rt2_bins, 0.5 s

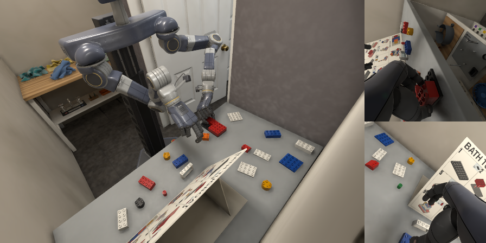R 523 -98 161, 0 0 -100, 100 -4 0, 72, tips 15 3 125, 24 90 125, 6 90 125, -10 40 66, -21 40 60. L 434 119 19, 59 -5 -81, 2 100 -5, 16, tips 8 -25 124, 15 -67 124, 7 -45 62, -10 -43 56, -22 -42 51. Base. Camera 877 -395 651, -59 44 -67, 69 72 -13

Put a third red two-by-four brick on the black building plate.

0 128 128 128 128 128 128 63 128 128 128 128 128 128 128 128 128 128 128 128 128 128 128 127 128 129 128 128 128 185 132 133 128 128 119 129 128 129 134 128 129 132 128 130 131 128 128 128
